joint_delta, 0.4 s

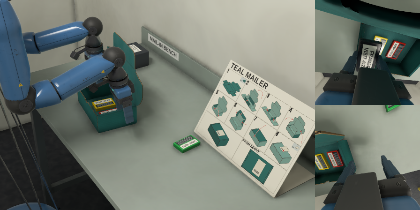R joints -4 -4 112 -1 -100 6, 436 -197 122, 14 -1 -99, -5 -100 0, 80. L joints -20 4 101 0 -105 22, 434 91 111, 0 1 -100, 4 -100 -1, 57. Torso joints 833. Base. Camera -95 -1494 1055, 38 75 -54, 89 -45 1

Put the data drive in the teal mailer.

R499499501500500501500 L450540451503510506490 B500500500
